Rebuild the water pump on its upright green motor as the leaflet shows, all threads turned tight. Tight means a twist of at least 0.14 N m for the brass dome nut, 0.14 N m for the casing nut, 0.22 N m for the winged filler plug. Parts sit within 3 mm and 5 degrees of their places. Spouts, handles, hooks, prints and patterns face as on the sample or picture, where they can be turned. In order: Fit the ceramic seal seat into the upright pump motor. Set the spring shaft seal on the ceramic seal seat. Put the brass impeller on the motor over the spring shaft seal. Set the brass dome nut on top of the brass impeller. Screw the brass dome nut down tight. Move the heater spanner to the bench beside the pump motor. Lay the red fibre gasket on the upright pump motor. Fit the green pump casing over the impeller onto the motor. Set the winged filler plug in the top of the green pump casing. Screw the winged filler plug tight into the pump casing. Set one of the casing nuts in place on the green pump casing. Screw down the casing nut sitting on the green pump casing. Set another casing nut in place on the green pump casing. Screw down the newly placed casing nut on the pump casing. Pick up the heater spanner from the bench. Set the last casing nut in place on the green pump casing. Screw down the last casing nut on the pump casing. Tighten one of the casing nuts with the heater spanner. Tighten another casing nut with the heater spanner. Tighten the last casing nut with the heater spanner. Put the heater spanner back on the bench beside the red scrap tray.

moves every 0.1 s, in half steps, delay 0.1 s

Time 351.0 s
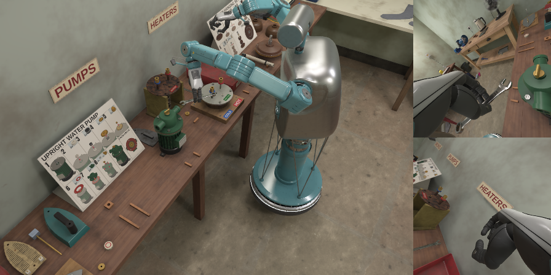C548 R507750674458591499409458497005t518532606i518562608m506543574e600742722 L483761549503600496470504595008t516465624i524441625m507442625e529705530

L501540506
L501566508
L500586510
L500588510e483536507
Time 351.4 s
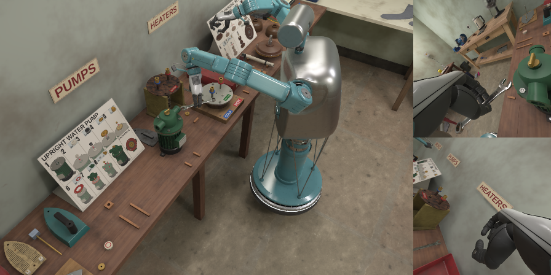C548 R507750674458591499409458497005t518532606i518562608m506543574e600742722 L483772550503600496470504595008t516465624i524441625m507442625e527709530

L502572511e486530510
L503546507e493518505
L500522502
L500506500
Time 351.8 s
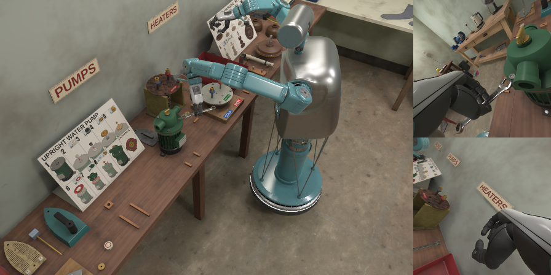C548 R507750674458591499409458497005t518532606i518562608m506543574e600742722 L484786552503600496470504595008t516465624i524441625m507442625e524716532

hold
hold
hold
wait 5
L493500493500504498500
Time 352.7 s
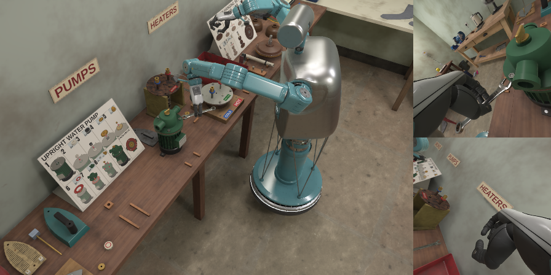C548 R507750674458591499409458497005t518532606i518562608m506543574e600742722 L484786552503600496470504595008t516465624i524441625m507442625e523716532

L488502486501506496500
L490504486
L495504493
L496502499
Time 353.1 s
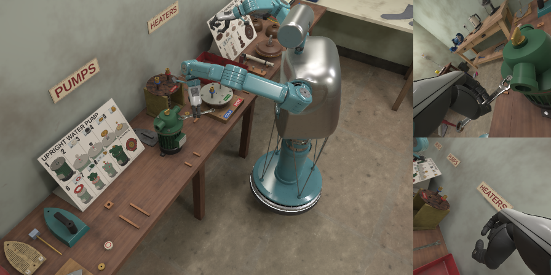C548 R507750674458591499409458497005t518532606i518562608m506543574e600742722 L482787550505600497473504596008t515465624i524442625m507442625e523717531

L493502503
L496500499
L497500495
L496500497
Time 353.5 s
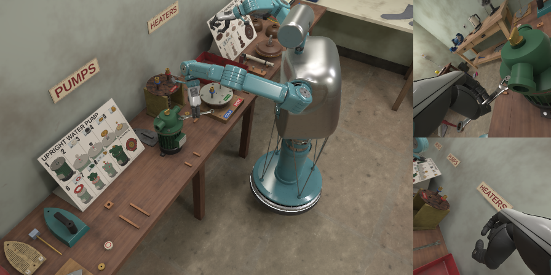C548 R507750674458591499409458497005t518532606i518562608m506543574e600742722 L481787550505600497473505596008t515465624i524441625m507442625e523717531

L494500501
L494500499
L495500495
L491498492
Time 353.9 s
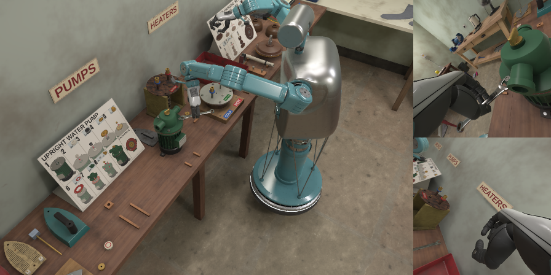C548 R507750674458591499409458497005t518532606i518562608m506543574e600742722 L481787550505600497472505596008t514465624i524441625m507442625e523718531

L489498492
L487500494t505479492e495512493
L487500492e493512491
L490500488500508502500e498504486
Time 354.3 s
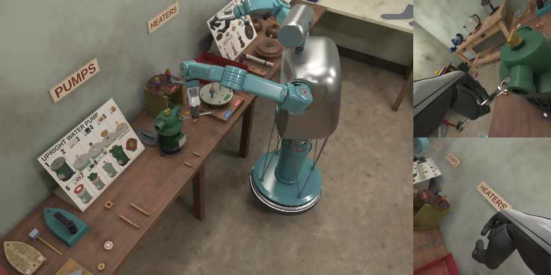C548 R507750674458591499409458497005t518532606i518562608m506543574e600742722 L481787549505600497473504596008t512465624i524442625m507442625e522719531

L498500489500518500500e503494480
L502498486500526500500e508484473
L503498482500532500500e511478469
L504500478500536500500e512478463
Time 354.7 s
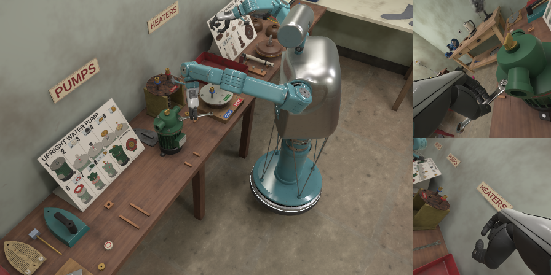C548 R507750674458591499409458497005t518532606i518562608m506543574e600742722 L479787547504600496484504599008t514465624i524442625m507442625e523718527

L502500478500538500500e512480463
L500498478500538500500e514480464
L500500478500538500500e512486463
L498500477500538500500e512496453
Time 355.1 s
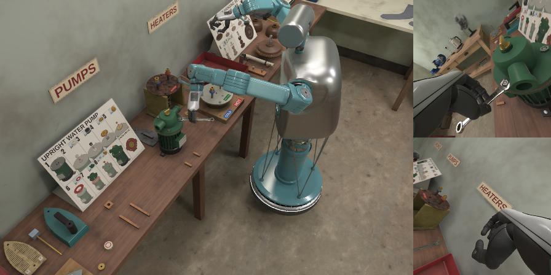C548 R507750674458591499409458497005t518532606i518562608m506543574e600742722 L480787542503600495511504599008t514465624i524442625m507442625e525714519

L496498477500536500500t505478492m499510496e510504451
L493498479500536500500e510508451
L493500481500536500500e512508451
L494500485500528500500e508512461
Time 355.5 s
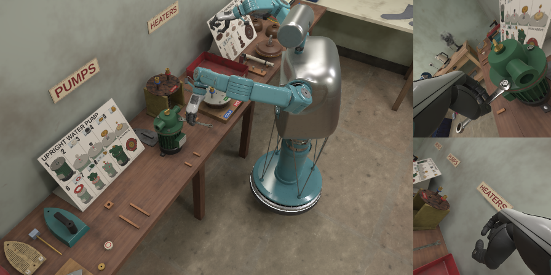C548 R507750674458591499409458497005t518532606i518562608m506543574e600742722 L479787538502600495538504592008t515465624i524442625m506442625e528714509

L494500487500518500500e505514472
hold
hold
hold
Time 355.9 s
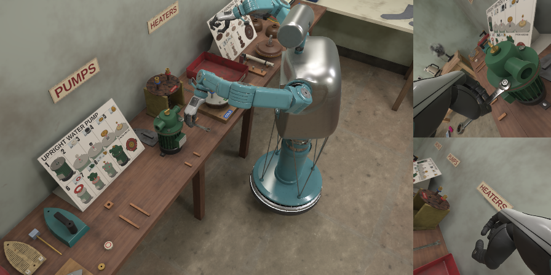C548 R507750674458591499409458497005t518532606i518562608m506543574e600742722 L478787536501600495552504585008t515466624i524442625m506443625e529716503

hold
L502500502500492500500
L503500505500486500500
L506500503
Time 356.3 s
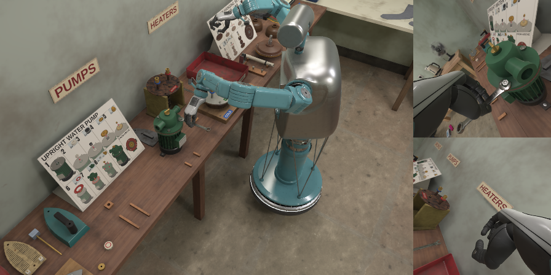C548 R507750674458591499409458497005t518532606i518562608m506543574e600742722 L478787536501600495549504587008t515465624i524442625m506442626e529716503

L506500499
L511500498
L513498496
L515498496
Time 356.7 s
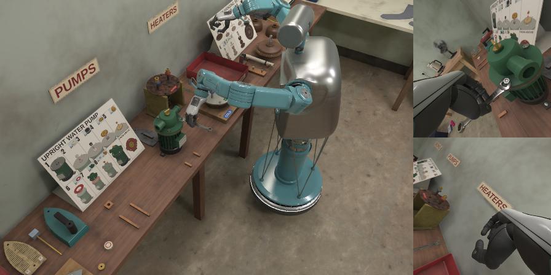C548 R507750674458591499409458497005t518532606i518562608m506543574e600742722 L480787536501600495547504588008t515465624i524442625m506442626e529716503

L517498497
L516496499t506478491m499510495
L512496498
hold
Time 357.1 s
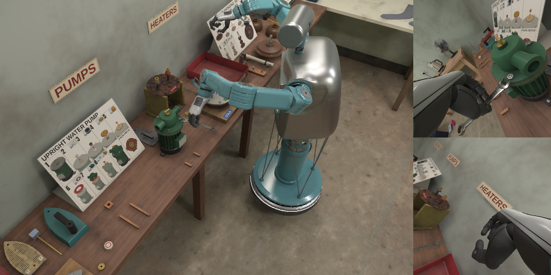C548 R507750674458591499409458497005t518532606i518562608m506543574e600742722 L483786535501600495547504588008t516465624i524441625m506443626e530715501

hold
L500498500t502480492i498512496
hold
hold
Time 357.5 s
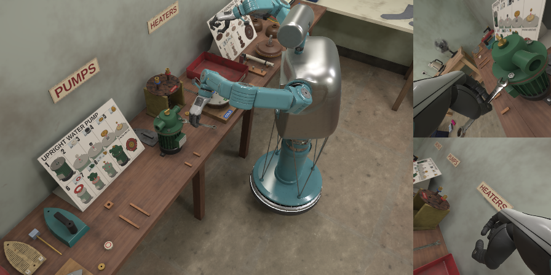C548 R507750674458591499409458497005t518532606i518562608m506543574e600742722 L484786535501600495547504588008t518464624i524440626m506443625e530715501

hold
L506494501498498500500
L512488502
L514488512500508500500
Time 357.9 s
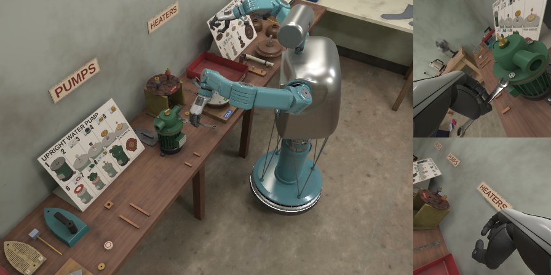C548 R507750674458591499409458497005t518532606i518562608m506543574e600742722 L485785535501600494546505589008t517465624i524440626m506443625e530715501

L516490527502518500500
L520492552500534500500e502484514
L524492577500548500500e498484524
L528492592502556500500e497484528
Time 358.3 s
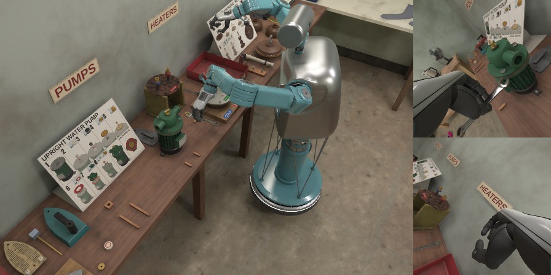C548 R507750674458591499409458497005t518532606i518562608m506543574e600742722 L489783543500600494562505579008t517465624i524440626m506443625e531712502

L527490596502560500500e497484530
L529490598502562500500t501480492e495488530
L530492600502562500500e495490532
L528492600502562498500e495492532
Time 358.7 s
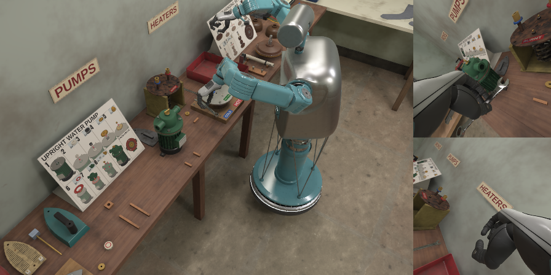C548 R507750674458591499409458497005t518532606i518562608m506543574e600742722 L495781564497600495590505544008t517465624i524440626m506443625e530709509

L529492598502562498500e495496532
L529492598504560501500e493500529
L529492598504560501500e493500529
L527490596504560501500e493502529
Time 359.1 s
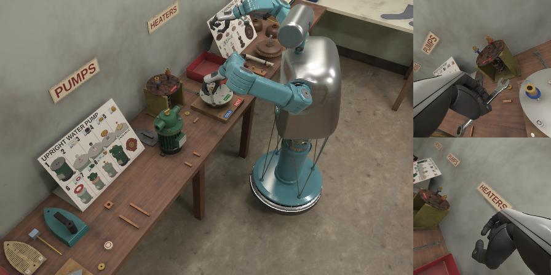C548 R507750674458591499409458497005t518532606i518562608m506543574e600742722 L501780585496600498600504500008t516465624i524441626m506443625e529708516

L526492589502556500500e492506527
L519494570502546500500e492510523
L512496551502532500500e495506517
L506496525502516500500
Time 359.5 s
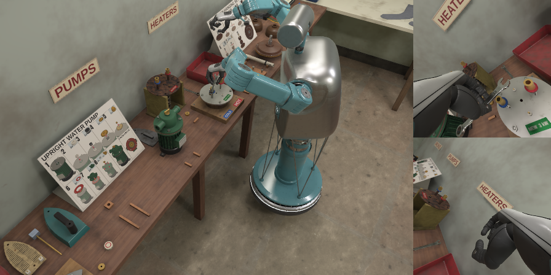C548 R507750674458591499409458497005t518532606i518562608m506543574e600742722 L506778603495600501593505463008t516465624i524441626m506443625e527709522

L503500509
L500500500
hold
hold
hold
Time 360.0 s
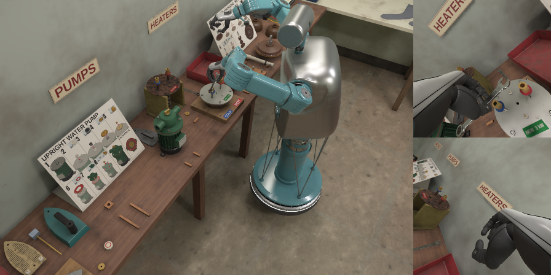C548 R507750674458591499409458497005t518532606i518562608m506543574e600742722 L507778605495600502591505459008t516465624i524441626m506443625e527709524

L500500498
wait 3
B497499496
B490497484
B479494468
